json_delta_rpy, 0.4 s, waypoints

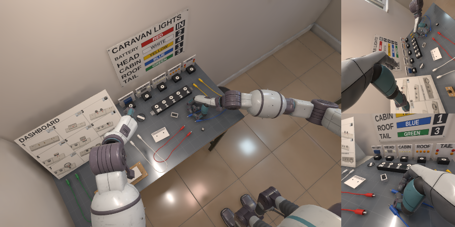R 708 102 800, -8 60 -80, 99 12 0, 0, tips 25 42 134, 27 68 137, 8 54 93. L 709 484 1124, 52 25 -82, -43 90 0, 119, tips 21 14 152, 30 -130 154, 6 -130 154. Base. Camera 366 461 1911, 34 -22 -92, -53 -85 0

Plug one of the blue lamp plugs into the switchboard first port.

{"right": {"position": {"x": 0.7, "y": 0.0, "z": -3.2}, "thumb": {"thumb_x": -1.0, "thumb_y": 3.5, "thumb_z": -2.1}, "index": {"index_x": 0.4, "index_y": -3.4, "index_z": -3.1}, "middle": {"middle_x": 0.0, "middle_y": 0.0, "middle_z": -4.0}}, "left": {"position": {"x": 0.9, "y": 0.1, "z": -0.6}, "thumb": {"thumb_x": 0.0, "thumb_y": -0.1, "thumb_z": 0.0}, "middle": {"middle_x": 0.0, "middle_y": 0.1, "middle_z": 0.0}}}
